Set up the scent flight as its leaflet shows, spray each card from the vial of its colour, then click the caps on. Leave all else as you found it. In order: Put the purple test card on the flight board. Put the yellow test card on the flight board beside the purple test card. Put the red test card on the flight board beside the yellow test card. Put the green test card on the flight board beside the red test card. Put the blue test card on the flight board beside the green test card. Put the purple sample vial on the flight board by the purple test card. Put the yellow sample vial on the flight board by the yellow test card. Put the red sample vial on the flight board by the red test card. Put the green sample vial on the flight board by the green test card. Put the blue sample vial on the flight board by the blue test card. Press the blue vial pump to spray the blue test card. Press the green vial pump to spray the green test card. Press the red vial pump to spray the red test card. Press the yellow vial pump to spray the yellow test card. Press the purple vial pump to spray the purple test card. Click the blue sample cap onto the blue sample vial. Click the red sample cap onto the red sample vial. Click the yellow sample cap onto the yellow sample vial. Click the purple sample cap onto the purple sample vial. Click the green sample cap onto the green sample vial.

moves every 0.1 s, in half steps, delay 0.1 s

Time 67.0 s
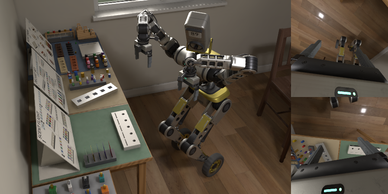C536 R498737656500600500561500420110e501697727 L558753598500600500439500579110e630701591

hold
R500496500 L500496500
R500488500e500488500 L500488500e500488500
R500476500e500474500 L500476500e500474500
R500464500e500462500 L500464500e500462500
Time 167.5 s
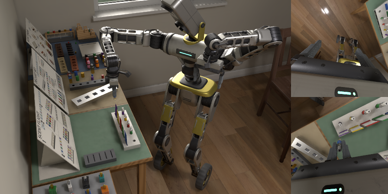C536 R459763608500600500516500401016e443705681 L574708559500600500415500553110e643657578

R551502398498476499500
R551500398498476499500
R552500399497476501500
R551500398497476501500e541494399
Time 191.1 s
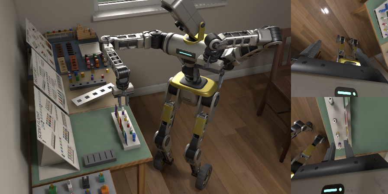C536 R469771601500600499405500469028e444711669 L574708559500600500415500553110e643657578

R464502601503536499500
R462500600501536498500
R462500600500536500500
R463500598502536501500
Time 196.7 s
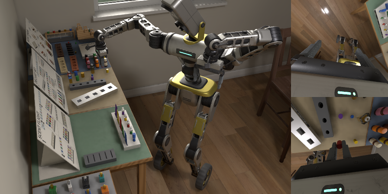C536 R428773710499600500459500591017e490712748 L574708559500600500415500553110e643657577

R537478402500506500500
R540492396498504499500e462504481
R541498395498504499500e454506476
R539500394498506499500e444504469
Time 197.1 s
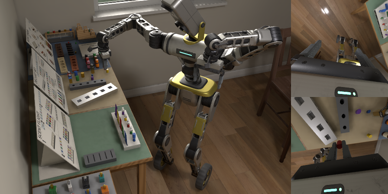C536 R436769690500600500463500593017e484710745 L574708559500600500415500553110e643657577

R541500395498506499500e438502458
R540500396498506499500
R540500396500504500500
R540502396500504500500
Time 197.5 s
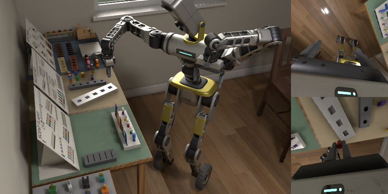C536 R445769668500600500467500594017e471711737 L574708559500600500415500553110e643657578

R538500395500506500500
R538500395498506499500
R541500395498506499500
R540500396498506499500
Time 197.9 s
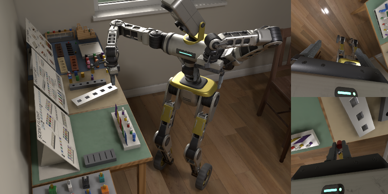C536 R453769645500600500470500595017e456710720 L574708559500600500415500553110e643657578

R540500396500504500500
R540500396500504500500e462498384
R540500396498506499500e472494383
R538500395497506501500
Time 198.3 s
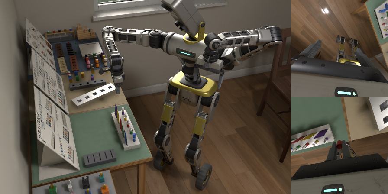C536 R462769623500600501474499596017e445711696 L574708559500600500415500553110e643657577

R538500395499506502500
R540500396500504500500
R540502396498504499500
R540508396498504499500
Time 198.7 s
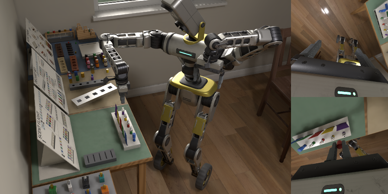C536 R471769598500600501478499598017e445711665 L574708559500600500415500553110e643657577

R534516407497504501500
R526524430499504502500
R516526456e516506459
R506522481e507500483
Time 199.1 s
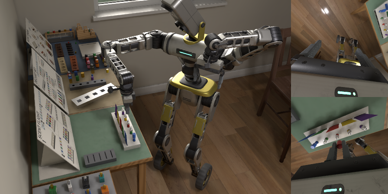C536 R477773583500600501481499598017e449712650 L574708559500600500415500553110e643657577

R501512494498500499500e501504498
Re500502500
hold
hold
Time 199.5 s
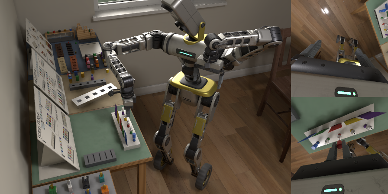C536 R477775581500600500481500598017e450713648 L574708559500600500415500553110e643657578

hold
hold
R500520500
R500540500
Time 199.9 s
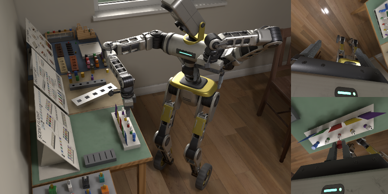C536 R477775581500600500481500598017e450713648 L574708559500600500415500553110e643657578

R500544500
R500536500
R498528499
R500522500
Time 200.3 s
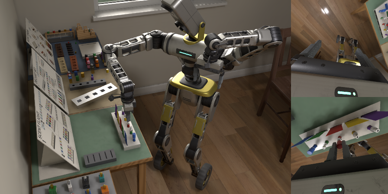C536 R477784581500600500481500598017e450717647 L574708559500600500415500553110e643657578

R500520500
R500520500
R500520500
R499518502
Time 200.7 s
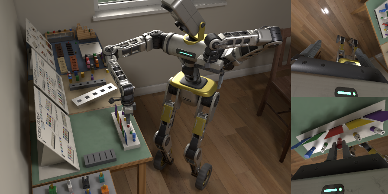C536 R477788581500600500481500598017e451719647 L574708559500600500415500553110e643657578

R499520502
R499516502
R501500503
R501484503
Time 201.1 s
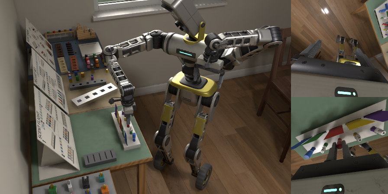C536 R477788581500600500481500598017e451719647 L574708559500600500415500553110e643657577

R500480500
hold
R500498500
hold
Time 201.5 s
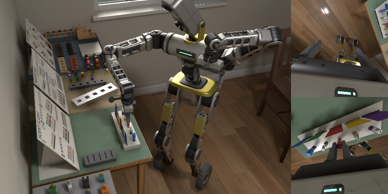C536 R477786581500600500481500598017e451718647 L574708559500600500415500553110e643657578

hold
R500508500
R500516500500500500511
hold
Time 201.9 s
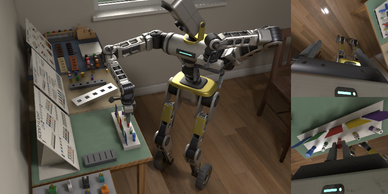C536 R477787581500600500481500598017e451718647 L574708559500600500415500553110e643657578

R500504500
hold
R500496500
R500470500500504500500
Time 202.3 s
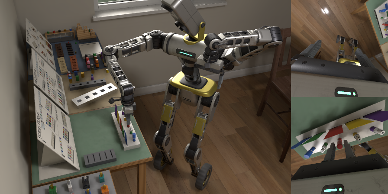C536 R477788581500600500481500598028e451719647 L574708559500600500415500553110e643657578

R497442505500508500500
R491428532500520500500
R482434561500530500500
R474454586500536500500
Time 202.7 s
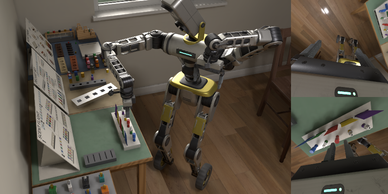C536 R476776586500600500491500600028e449715650 L574708559500600500415500553110e643657578

R470478602502536501500
R469492609502536501500
R469498609501536498500
R469502609501536498500
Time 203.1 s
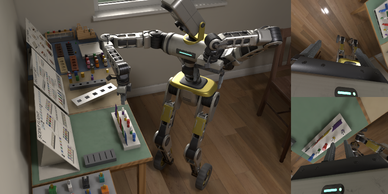C536 R470771607499600499517501599028e444712671 L574708559500600500415500553110e643657577

R469502609502536501500
R469502609502536501500
R469500609501536498500
R469500609501536498500
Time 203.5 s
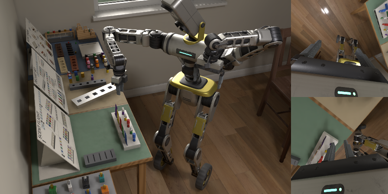C536 R463771630499600499543501590028e446711697 L574708559500600500415500553110e643657577

R469502609503536499500
R469502609502536501500
R469500609502536501500e576498605
R469500609500536500500e584502595
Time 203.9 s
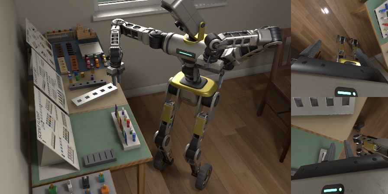C536 R456771653500600500565501576028e458710722 L574708559500600500415500553110e643657577

R470500607500536500500e589502582
R470500607500536500500e590498569
R469500609503536499500e586496555
R469500609503536499500e582496546
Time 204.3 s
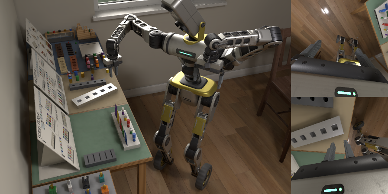C536 R450771676500600499583500556028e477710741 L574708559500600500415500553110e643657577

R467500608502536501500e576496536
R467500608500536500500e567500528
R469500609500536500500
R470500607502536501500
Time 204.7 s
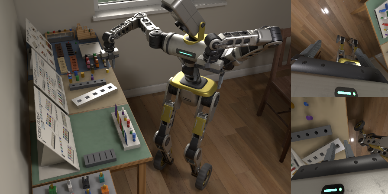C536 R443771700500600499595500532028e493709749 L574708559500600500415500553110e643657577

R470502607502536501500
R468504606502536501500e526506508
R469508604502534501500
R475516585500528500500
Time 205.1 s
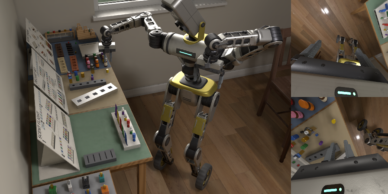C536 R436772725500600500600500503028e502710751 L574708559500600500415500553110e643657577

R484520562500520500500
R489518533502510501500
R495512513
R498506503
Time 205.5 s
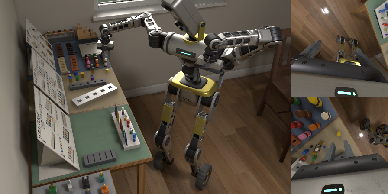C536 R433776734500600500600500493028e502710751 L574708559500600500415500553110e643657577

hold
hold
hold
R498526499
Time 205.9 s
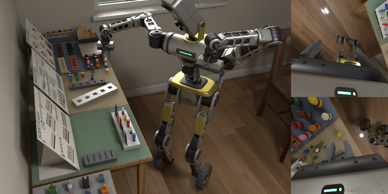C536 R433776734500600500600500493028e502710751 L574708559500600500415500553110e643657577

R497554501e492520498
R497576501e490530497
R499582502e487534495
R500574500
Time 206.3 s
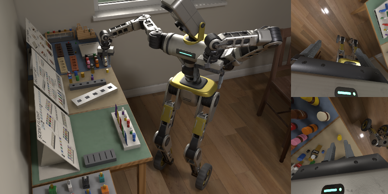C536 R433788734500600500600500493028e501714751 L574708559500600500415500553110e643657578

R500560500
R500540500
R500524500
hold
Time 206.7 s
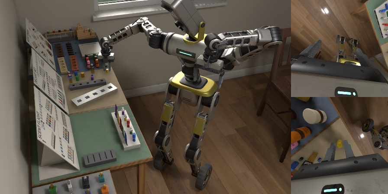C536 R433800734500600500600500493028e498718750 L574708559500600500415500553110e643657577

R500502500
hold
R500500500500502500472
hold
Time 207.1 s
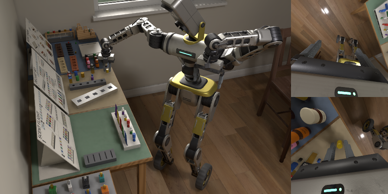C536 R433800734500600500600500493028e498719750 L574708559500600500415500553110e643657577

hold
hold
hold
hold
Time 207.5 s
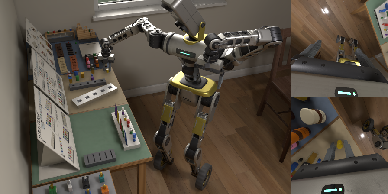C536 R433800734500600500600500493019e498719750 L574708559500600500415500553110e643657577

hold
hold
R500484500500498500500
R500454500500496500500e513486505
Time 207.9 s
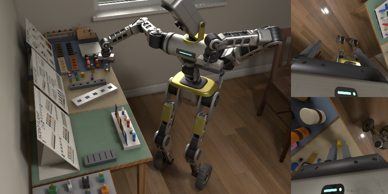C536 R433800734500600500600500493017e498719750 L574708559500600500415500553110e643657577

R500424500500490500500e515478506
R500402500500482500500e515468506
R504396489498476499500e513464505
R511404467498474499500e511468504
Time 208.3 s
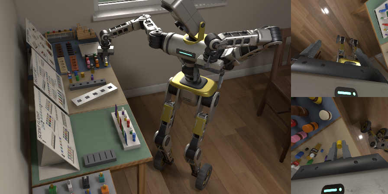C536 R433783734499600500600501502017e501714751 L574708559500600500415500553110e643657578

R517426441501474498500e503474502 Le500500500
R525454415501474498500e492486498
R528480397500474500500
R531494391498474499500
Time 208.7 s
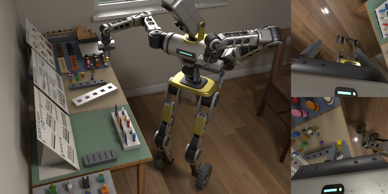C536 R437769720500600501598500521017e502709751 L574708559500600500415500553110e643657577

R532498390498474499500
R531500389498474499500e454504488
R530500390500476500500e444508482
R531500391500476500500e434506474
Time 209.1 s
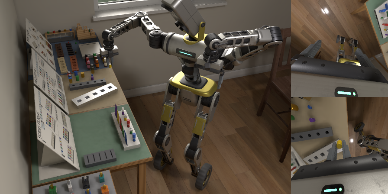C536 R443769696500600500592500540017e494708749 L574708559500600500415500553110e643657578

R531500391498474499500e426502465
R531500391498474499500e419502457
R531500391498474499500e412506444
R531500391500474500500
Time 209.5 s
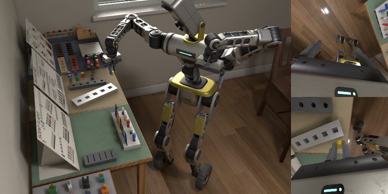C536 R450769673500600500583500556017e479709742 L574708559500600500415500553110e643657578

R531500391500474500500
R531500391498474499500
R531500391498474499500
R531500391500476500500
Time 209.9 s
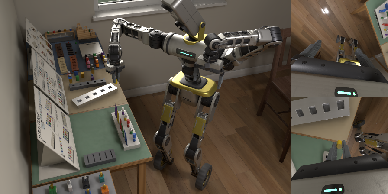C536 R457769650500600500570500571017e459710725 L574708559500600500415500553110e643657578

R531500391500476500500
R531500391498474499500
R531500391498474499500e465502382
R531500391497474501500e477500382
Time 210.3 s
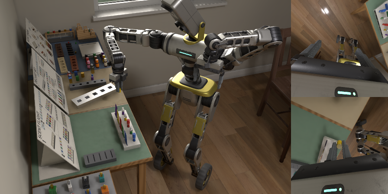C536 R464769627500600501556499583017e446711700 L574708559500600500415500553110e643657578

R531502391499474502500e488500379
R530508393500474500500e498506384
R526514405498476499500e507504398
R521526427498482499500e511510424
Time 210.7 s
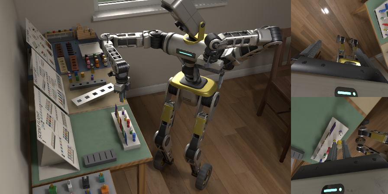C536 R471771602500600501537499593017e444712668 L574708559500600500415500553110e643657578

R512526454497488501500
R507520479
R503512495
R500506500
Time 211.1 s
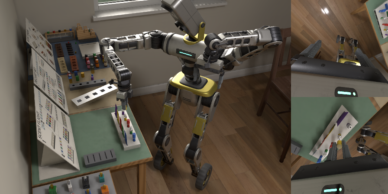C536 R473775595500600500532500595017e445714662 L574708559500600500415500553110e643657578

hold
hold
hold
hold
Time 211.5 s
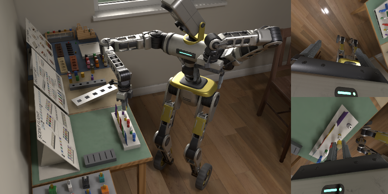C536 R473775595500600500533500595017e445714662 L574708559500600500415500553110e643657578

R498520499
R498540499
R500544500
R503536499
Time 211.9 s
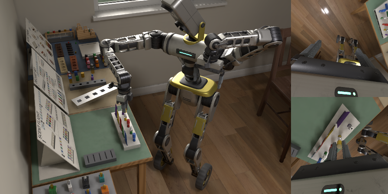C536 R472782595500600500533500595017e445717662 L574708559500600500415500553110e643657578

R502528501
R500522500
R498518499
R500520500
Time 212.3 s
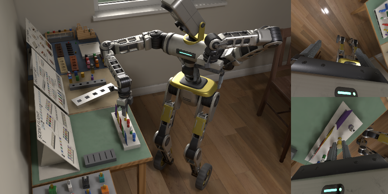C536 R473786595500600500533500595017e446719661 L574708559500600500415500553110e643657578

R500520500
R500518500
R499520502503500499500
R499516502
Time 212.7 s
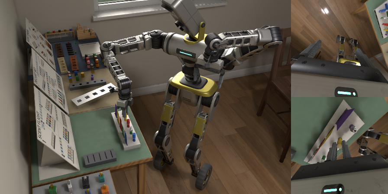C536 R473788595500600499533501595017e446720661 L574708559500600500415500553110e643657578

R499498502
R499482502
R499480502
hold
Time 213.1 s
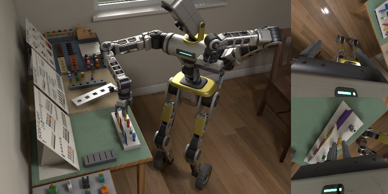C536 R473786595500600500533499595017e446720661 L574708559500600500415500553110e643657578

hold
hold
R500508500
R500514500499500502511
